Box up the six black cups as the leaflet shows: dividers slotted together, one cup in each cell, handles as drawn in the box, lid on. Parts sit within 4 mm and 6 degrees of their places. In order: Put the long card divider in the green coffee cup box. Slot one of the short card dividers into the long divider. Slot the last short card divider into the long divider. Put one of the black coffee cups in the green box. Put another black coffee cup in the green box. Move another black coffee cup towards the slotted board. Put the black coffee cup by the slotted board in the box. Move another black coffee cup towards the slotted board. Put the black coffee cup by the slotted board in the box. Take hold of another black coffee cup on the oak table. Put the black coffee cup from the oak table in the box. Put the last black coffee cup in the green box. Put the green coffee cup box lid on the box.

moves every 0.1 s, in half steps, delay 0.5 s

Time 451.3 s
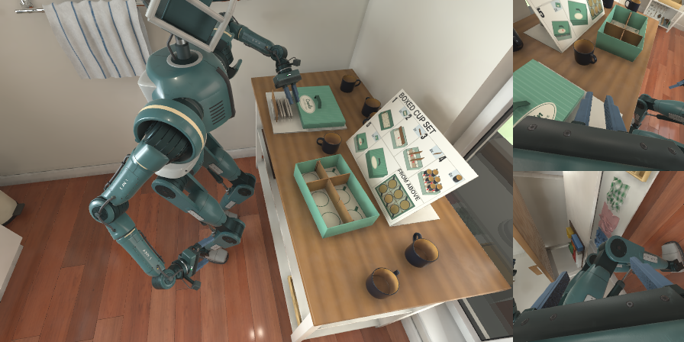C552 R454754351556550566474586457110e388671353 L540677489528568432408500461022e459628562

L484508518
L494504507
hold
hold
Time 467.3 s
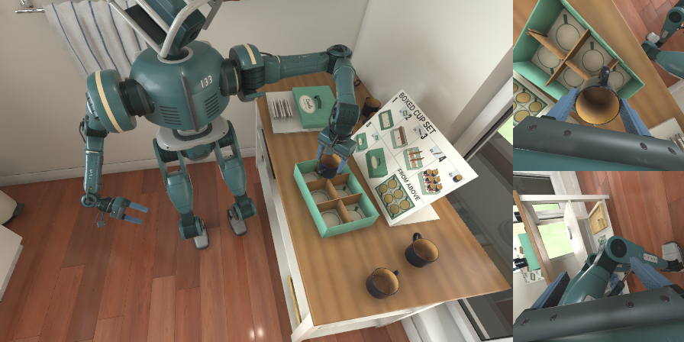C552 R378754388586550489450586498110e343671444 L563673390500600500423500564074e574617462

hold
hold
hold
L501498502
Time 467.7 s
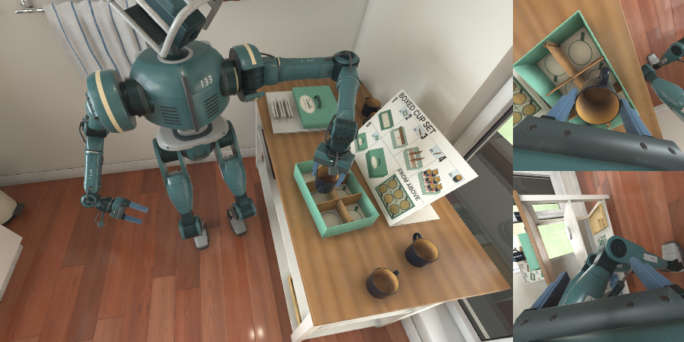C552 R378754388586550489450586498110e343671444 L560675381500600500413500550074e574615454

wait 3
L497508497498500501500
L496518495
L497526497
L499530498
L500538500
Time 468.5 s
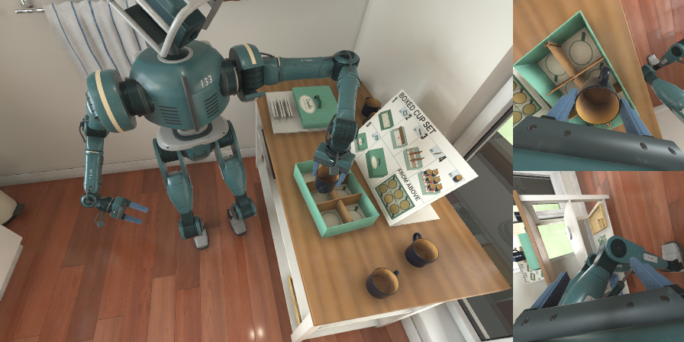C552 R378754388586550489450586498110e343671444 L560675381500600500413500550074e574615454

L500548500
L500554500
L498556501
L498548501
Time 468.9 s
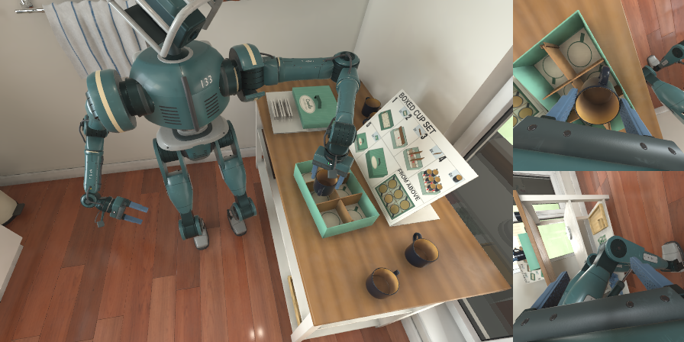C552 R378754388586550489450586498110e343671444 L560680380500600499413500550074e574617454

L498536501
L500518500
hold
hold
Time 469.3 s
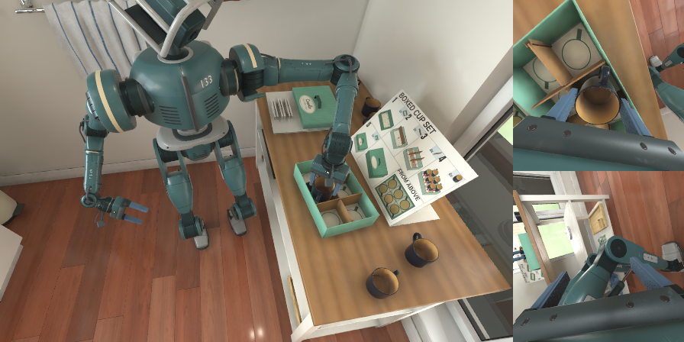C552 R378754388586550489450586498110e343671444 L560691380500600499413500550074e574619452

L500502500501500502510
L500502500501500502504
L500500500
hold
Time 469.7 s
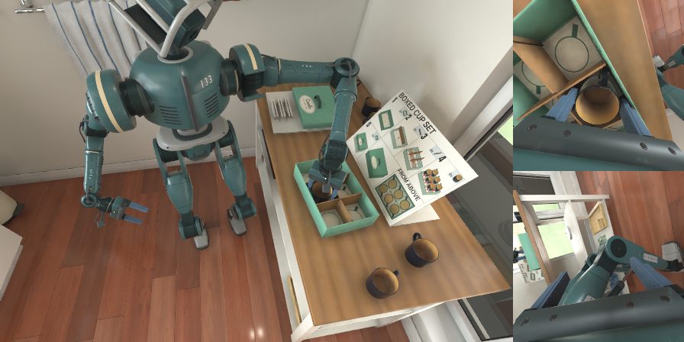C552 R378754388586550489450586498110e343671444 L560696380500600499413501550074e574620451

L500484500
L500460500
L500442500
L501442502
L500458500
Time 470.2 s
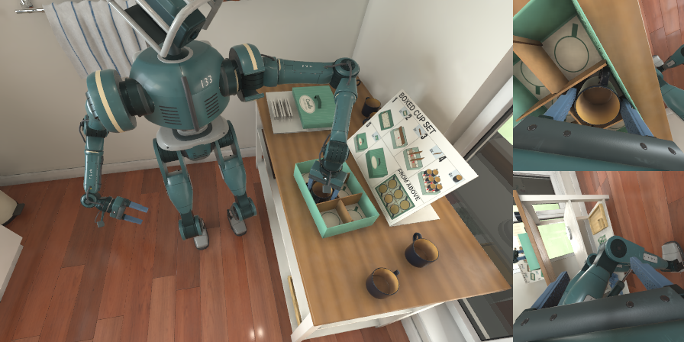C552 R378754388586550489450586498110e343671444 L560696380500600500413500550078e574620451

L500480500
L500496500500500500500
hold
hold
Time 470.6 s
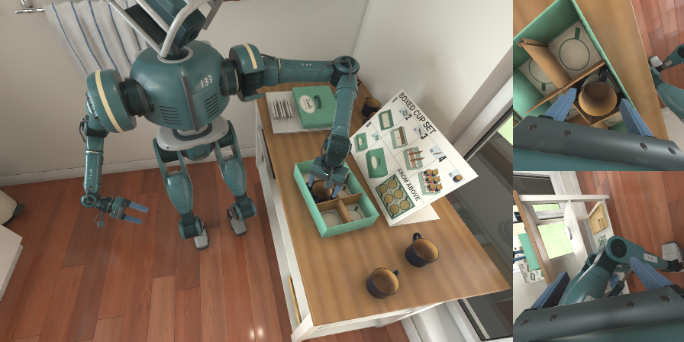C552 R378754388586550489450586498110e343671444 L560687380499600500413500550078e574618453

hold
hold
L499500498
hold
hold
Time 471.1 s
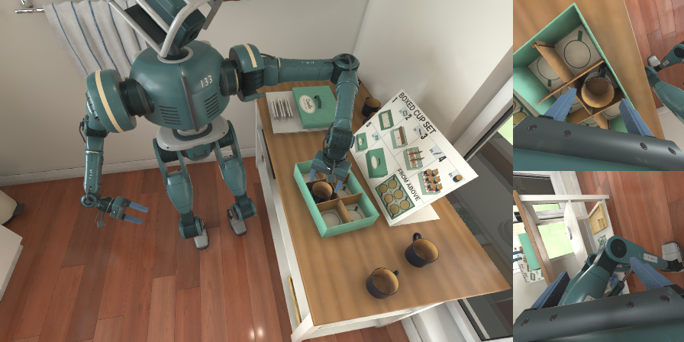C552 R378754388586550489450586498110e343671444 L560684380499600500413500550078e574618453

hold
B497501502
B487505511
B473511523
B459516536
B449519543
B443521548
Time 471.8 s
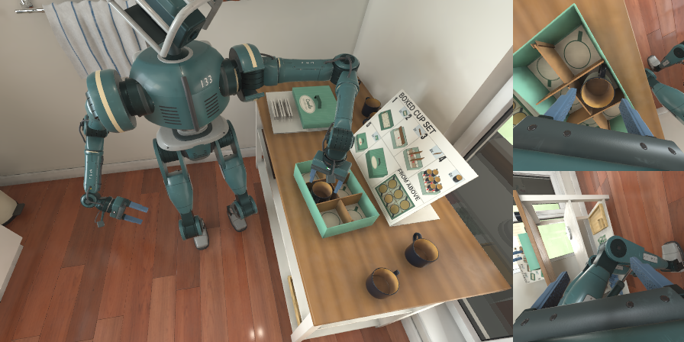C552 R378754388586550489450586498110e343671444 L560684380499600500413500550078e574618454

B443521549
L500500500 B448519545
B457516538
B468512528
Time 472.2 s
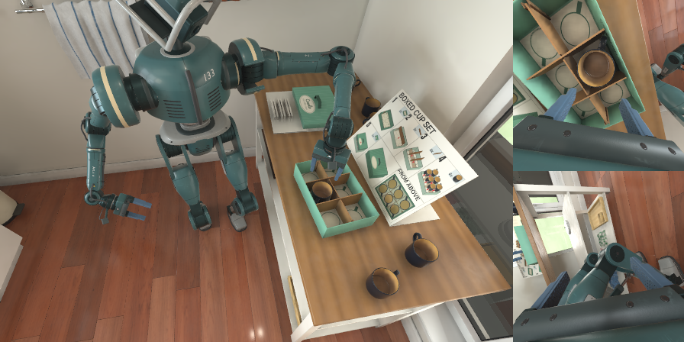C552 R381754395586550495450586496110e343671448 L563684398500600500410500544078e573618471

B483507516
hold
hold
hold
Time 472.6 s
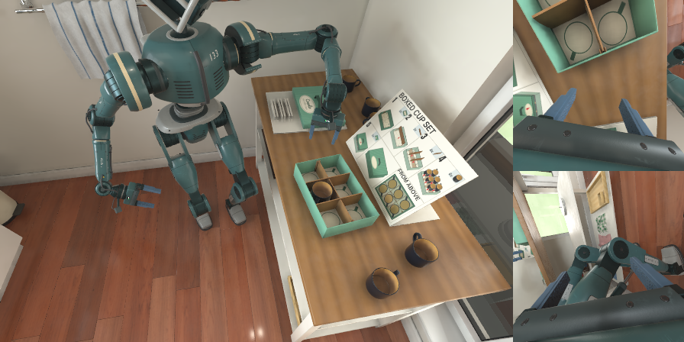C552 R387754414586550508451586488110e342671462 L567684444500600499405500530078e565618523

hold
hold
hold
L511498521500490500503
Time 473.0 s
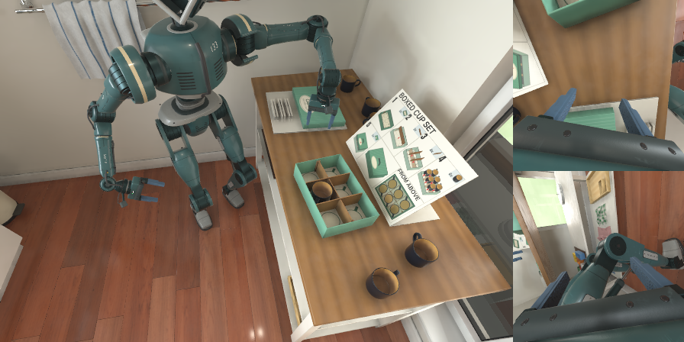C552 R389754419586550511452586486110e342671464 L567684457500600499404500526078e563618531

L526496543500478500507
L541496567500466500500
L549496581500458500505
L554496592500454500500
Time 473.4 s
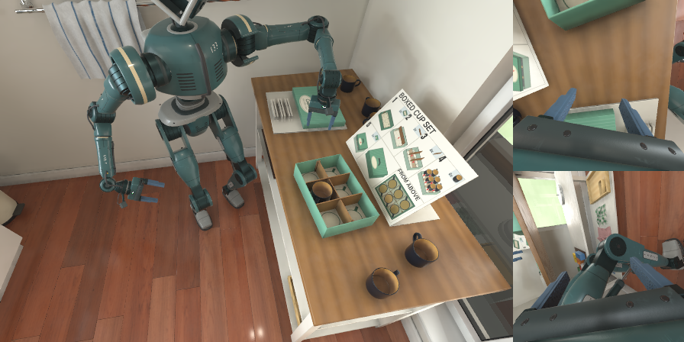C552 R389754419586550511452586486110e342671464 L567684456500600499404500527078e563618531

L553494595500452500505
L554496592502452499500
L554498592502454499505
L554498594502454499500
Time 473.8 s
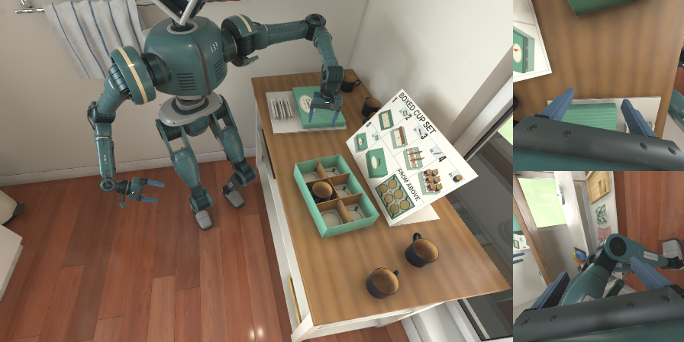C552 R389754419586550511452586486110e342671464 L573683466500600499400500509089e559619542

L554498594500454500504
L554500592500454500500e472506530
L555502591500452500500e476510524
L555504591502452499500
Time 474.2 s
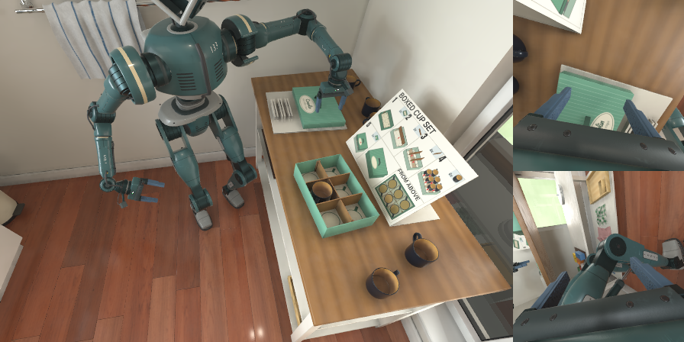C552 R389754419586550511452586486110e342671464 L583682484500600499402500479095e553619553

L554504592502454499500
L554506594502454499500
L554504592500454500500
L554506592500452500500
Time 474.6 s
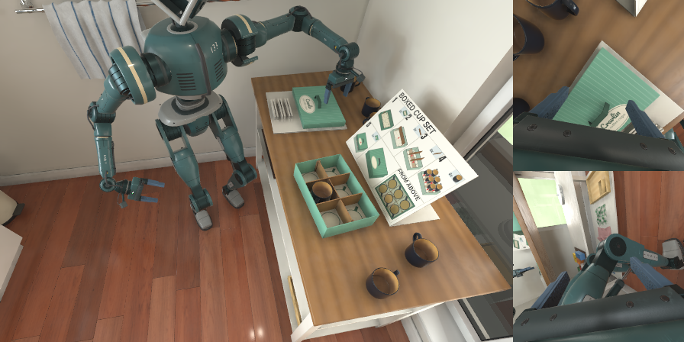C552 R389754419586550511452586486110e342671464 L595682506500600499417499444104e545621563

L554508594502452499500
L555510591502454499500e514504483
L555510590502454499500e522504475
L550510583500458500500e529502467
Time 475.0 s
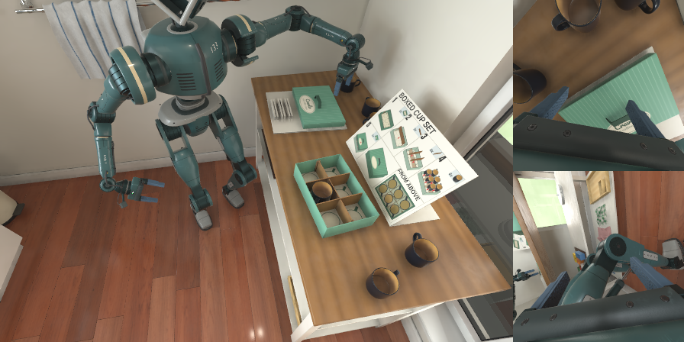C552 R389754419586550511452586486110e342671464 L607683525500600500441500419104e543620565

L546510574500462500500
L536508556502472499500
L525506537502480499500
L513504519
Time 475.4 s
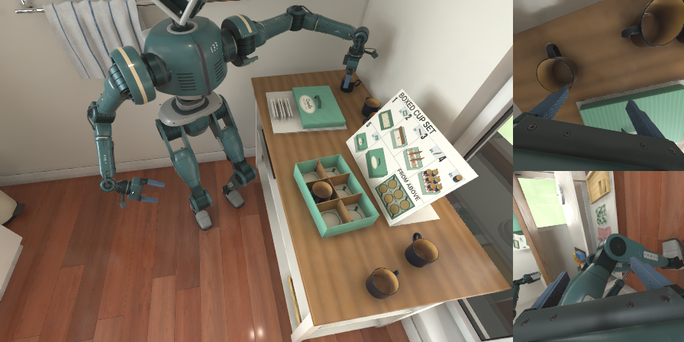C552 R389754419586550511452586486110e342671464 L618685545499600500472499404104e546621561

L505502507
hold
hold
L500518500502502499500
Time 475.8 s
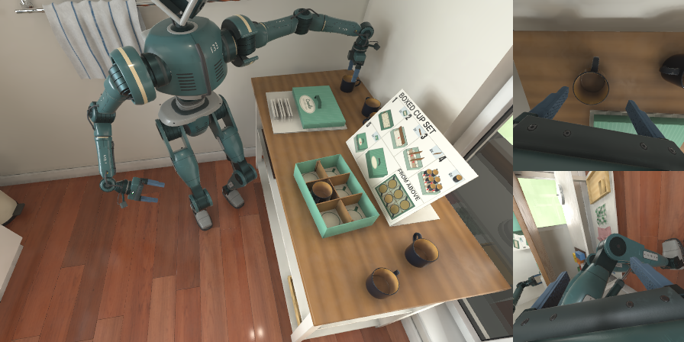C552 R389754419586550511452586486110e342671464 L626686559499600499497499400104e552620553

L501534502502502499492
L500542500
L500536500500500500488
L500530500
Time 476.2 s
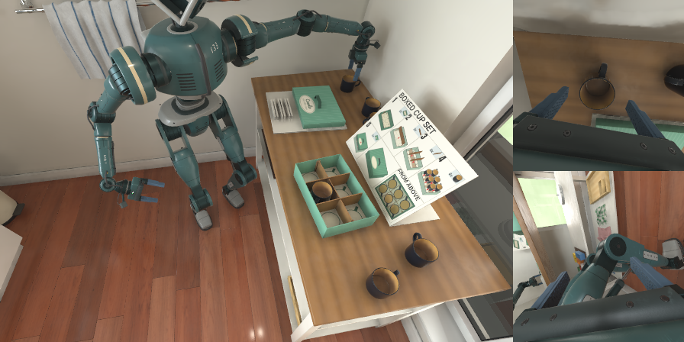C552 R389754419586550511452586486110e342671464 L627686561500600500499500400104e553620552

L500522500
L500512500
L500504500
hold
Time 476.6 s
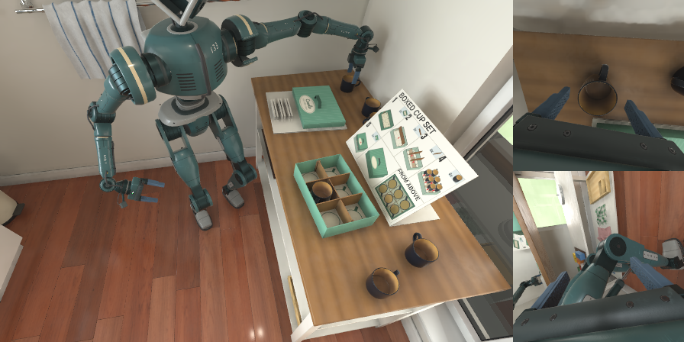C552 R389754419586550511452586486110e342671464 L627693561500600501498501400092e554621550

L500500500500500500468
hold
hold
hold
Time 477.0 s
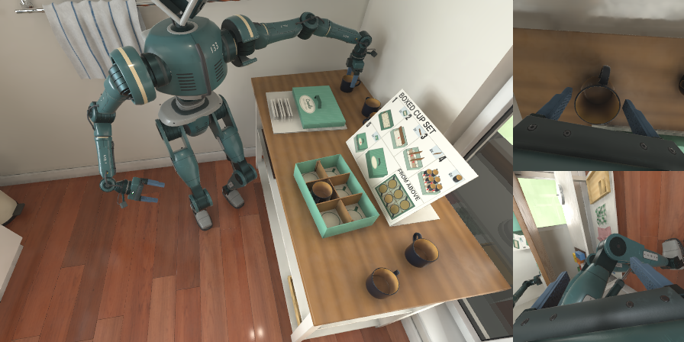C552 R389754419586550511452586486110e342671464 L627697561500600501498501400092e555622549

hold
hold
hold
hold
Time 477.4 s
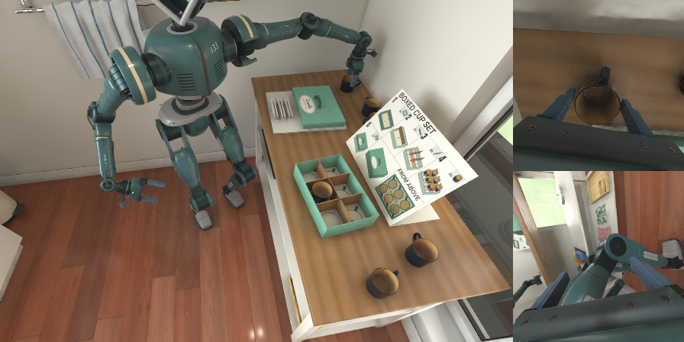C552 R389754419586550511452586486110e342671464 L627697561500600501498501400074e555622549

L500470500
L502440499
L498410496499502498500
L495398489
L483408466500512500500
L470430437500524500500
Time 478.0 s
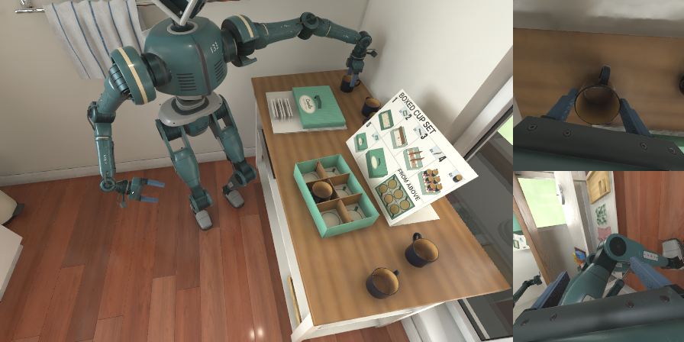C552 R389754419586550511452586486110e342671464 L627695561500600501498501400074e555622550

L460458415500534500500e471508533
L454482405500538500500e479510522
L451494397501540502500e487508515
L450496395499538503500e494500507
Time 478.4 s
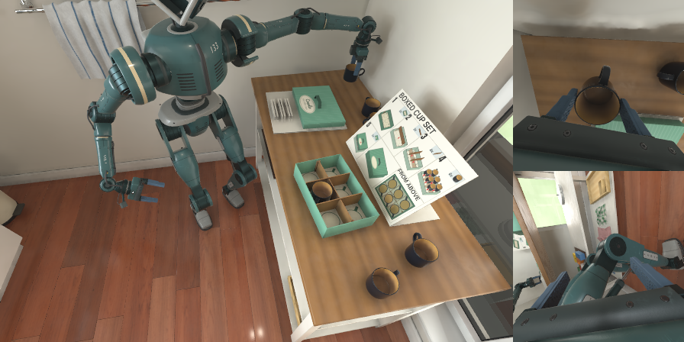C552 R389754419586550511452586486110e342671464 L625676558500600500495500400074e550620557

L450498395499538503500e503502497
L450498395499538503500
L452498395498540501500
L450498395498540501500
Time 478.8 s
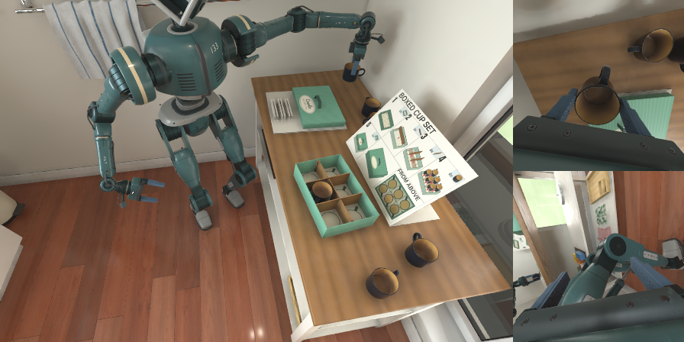C552 R389753419586550511452586486110e342671464 L617670539501600501469501405074e545621562

L451498397499538503500
L451498399501536502500
L453498398500536500500
L453500398498536501500
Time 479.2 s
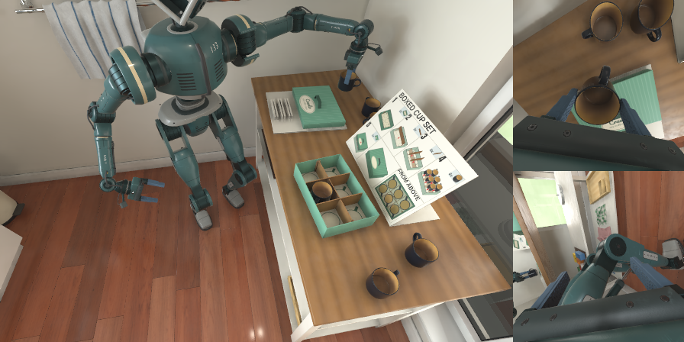C552 R389754419586550511452586486110e342671464 L607670518501600501445501417074e546621561

L451500399499536503500
L451500399500538500500
L451502399500538500500
L454502400498538501500e529486433
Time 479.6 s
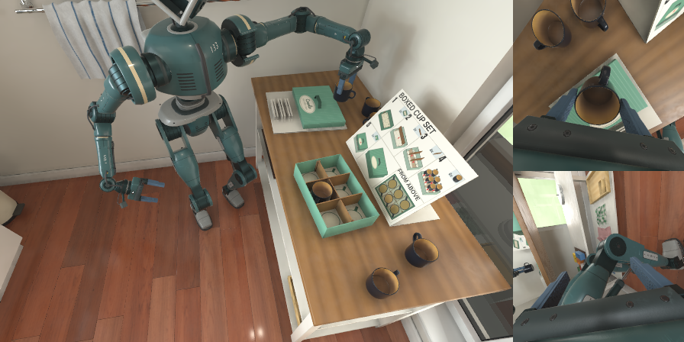C552 R389754419586550511452586486110e342671464 L598669499501600501426501432074e550620557

L454502400498540501500e530484428
L454502400500540500500e527486423
L452506401500538500500e524488415
L454504400500538500500e519492415
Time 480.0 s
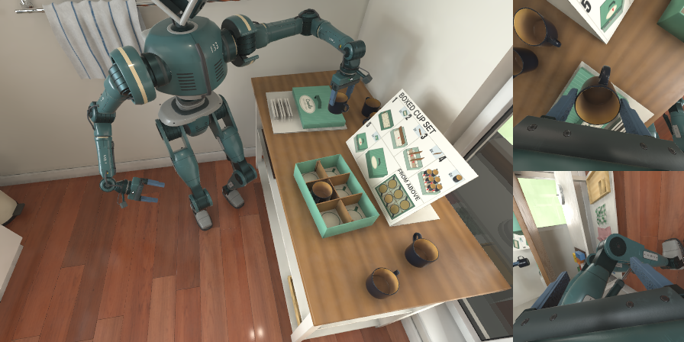C552 R389754419586550511452586486110e342671464 L587670475501600500409501457074e558618544

L453506398498540501500e514494408
L454506400498538501500
L454506400500538500500
L451506399500538500500
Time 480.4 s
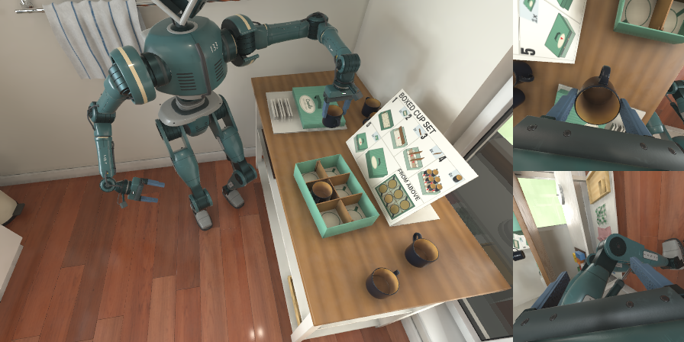C552 R389754419586550511452586486110e342671464 L578671454501600500401501485074e564615527

L452508401500538500500
L454506400497536499500
L459506411497532499500
L464506422498530501500
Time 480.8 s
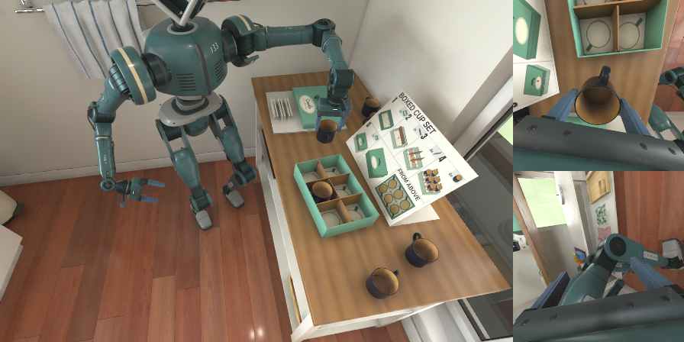C552 R389754419586550511452586486110e342671464 L568672433500600500401500513074e566614507

L473504444500522500500
L481502462500514500500
L492498482
hold
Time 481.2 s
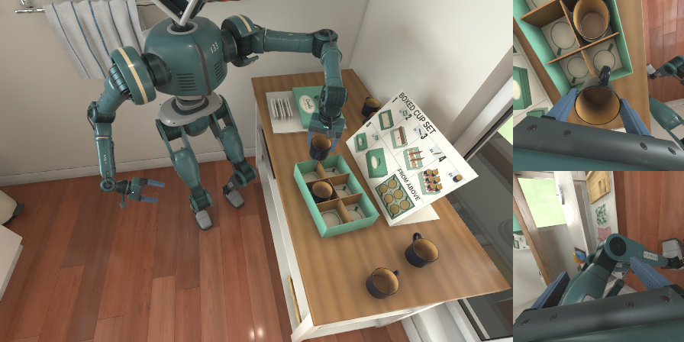C552 R389754419586550511452586486110e342671464 L558674412500600500408501538074e563615487

hold
hold
L499510498
L497520499499502498500
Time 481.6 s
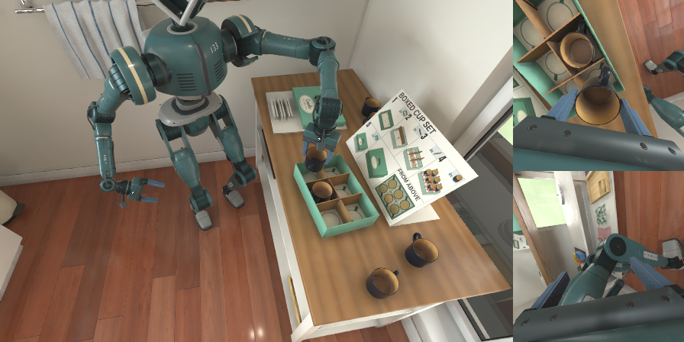C552 R389754419586550511452586486110e342671464 L554675403500600500413500549074e559615478

L498528501
L500530500
L500538500e499512498
L500548500e498514496
L500554500
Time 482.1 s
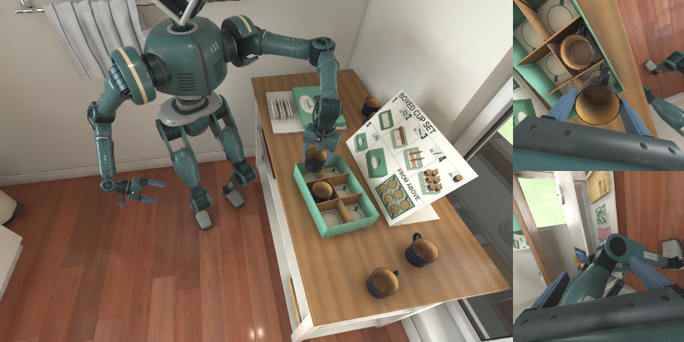C552 R389754419586550511452586486110e342671464 L554676403500600500413500549074e559616478

L500558500
L500548500
L500536500
L500518500
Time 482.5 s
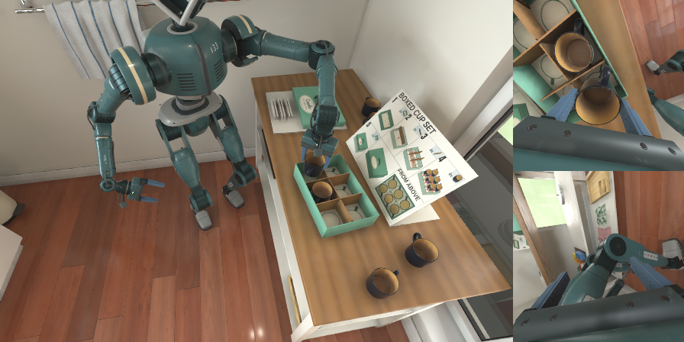C552 R389754419586550511452586486110e342671464 L554683403501600499413501549074e559619477

hold
hold
L500500500500500500510
L500500500500500500504
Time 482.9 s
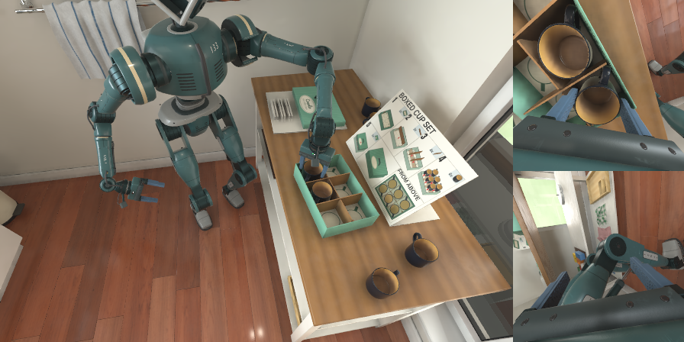C552 R389754419586550511452586486110e342671464 L554694403501600499413501550074e559624476

hold
hold
L500496500
L500470500
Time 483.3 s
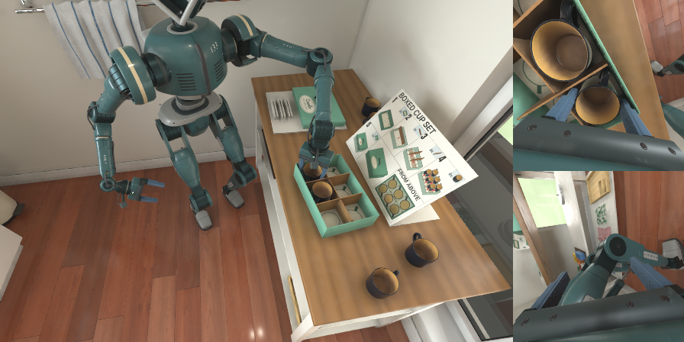C552 R389754419586550511452586486110e342671464 L554696403501600499413501549074e558624476

L502442505498498501500
L516438532495494504500
L532452562493490505505
L545472583492488506500
L548488590489486505503
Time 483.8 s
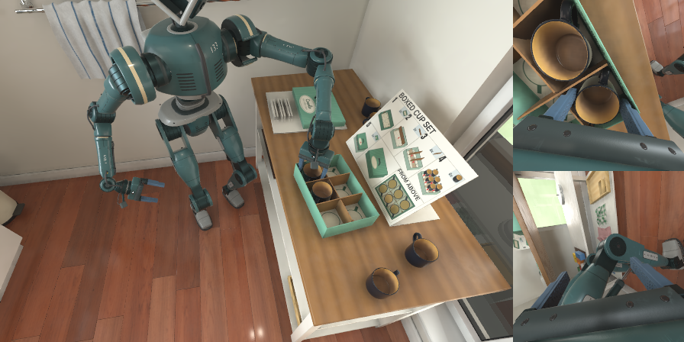C552 R389754419586550511452586486110e342671464 L554694403501600499413501550078e559623477

L551498596487486506500
L552500598488486507503
L552498598488484507500
L551498596487484506503
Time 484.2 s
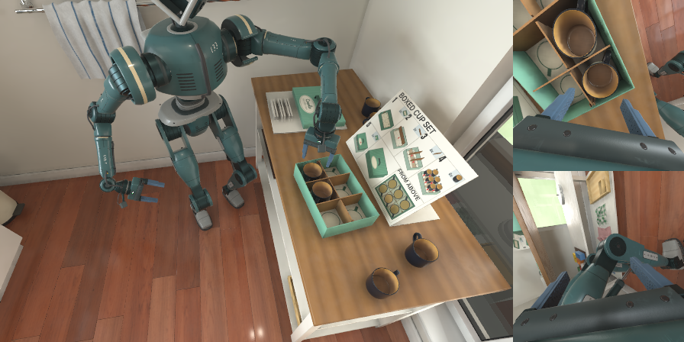C552 R389754419586550511452586486110e342671464 L560683414498600494410501544083e564619491

L551498596486486504500
L553498595488486503503
L554498594488484503500
L554500594486484504503
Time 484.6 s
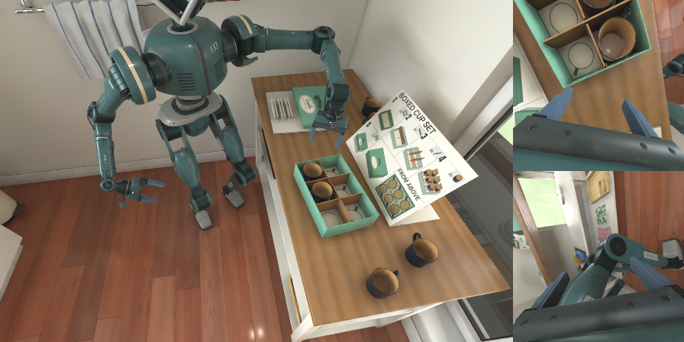C552 R389754419586550511452586486110e342671464 L571683434495599485406501534089e566620517

L559500594486484504500
L562500591486484504503
L567500588484484503500
L569502583484482503503
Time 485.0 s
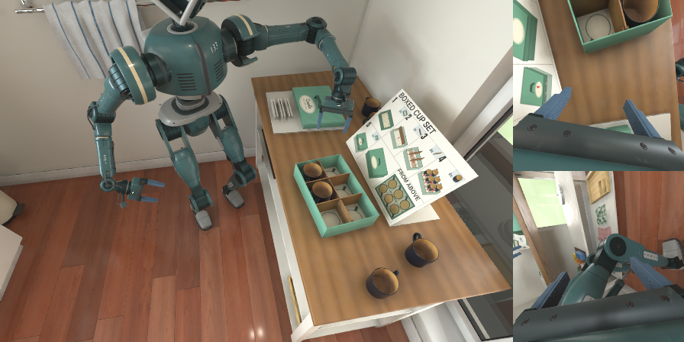C552 R389754419586550511452586486110e342671464 L581682454495597475403501523095e560620539

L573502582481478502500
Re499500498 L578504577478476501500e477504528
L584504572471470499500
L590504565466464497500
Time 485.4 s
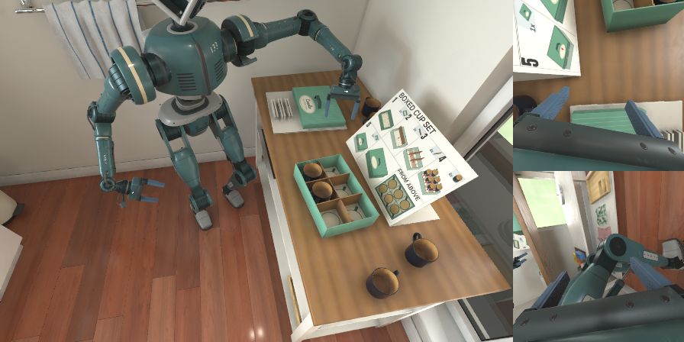C552 R389754419586550511452586486110e342671464 L594682474496593464401500512101e552619553

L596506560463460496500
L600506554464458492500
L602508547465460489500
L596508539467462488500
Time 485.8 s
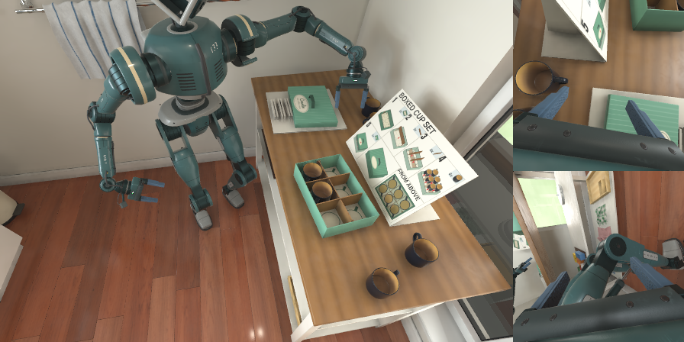C552 R389754419586550511452586486110e342671464 L610683490503586448400500494104e548619559

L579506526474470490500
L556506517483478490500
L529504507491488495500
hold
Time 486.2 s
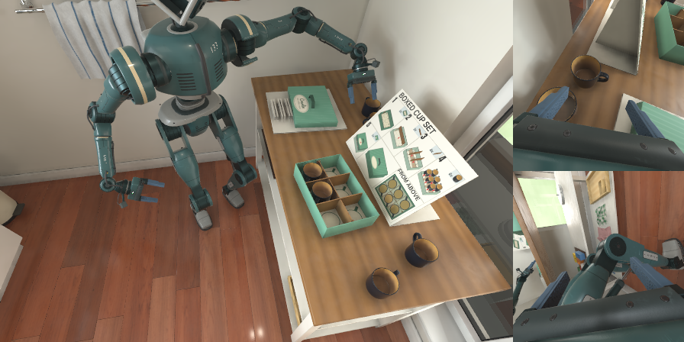C552 R389754419586550511452586486110e342671464 L630685502524569432406499466104e549620558

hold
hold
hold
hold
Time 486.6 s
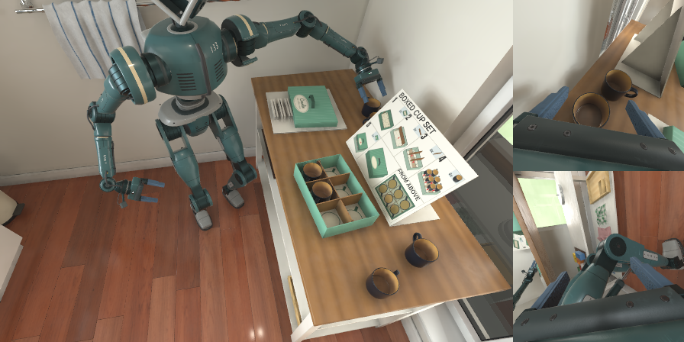C552 R389754419586550511452586486110e342671464 L643686507540557428413499451104e554622552

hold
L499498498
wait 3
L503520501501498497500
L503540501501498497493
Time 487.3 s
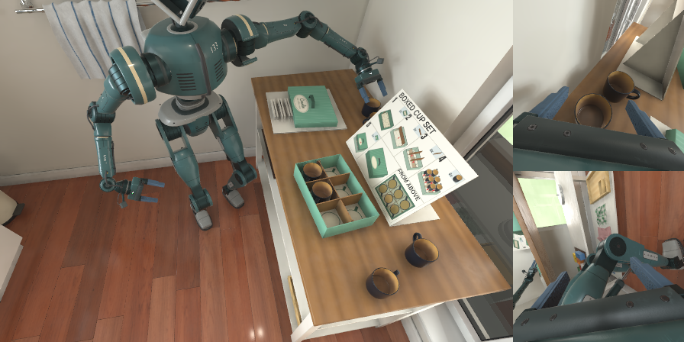C552 R389754419586550511452586486110e342671464 L643685506540557428413499451104e554622551

L503552501
L503548501500500500490
L500546500
L498540501
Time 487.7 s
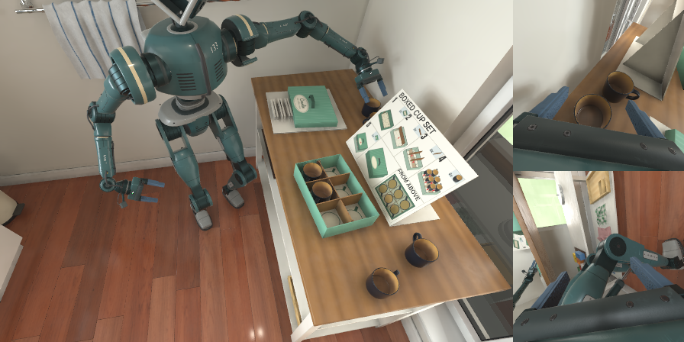C552 R389754419586550511452586486110e342671464 L643685506540557428413499451104e554622552

L498524501
hold
hold
L500500500500500500468
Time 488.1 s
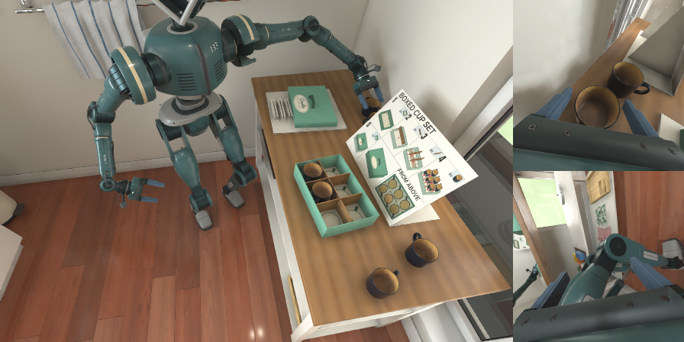C552 R389754419586550511452586486110e342671464 L644696506541557428413500451092e558625544

hold
hold
hold
hold
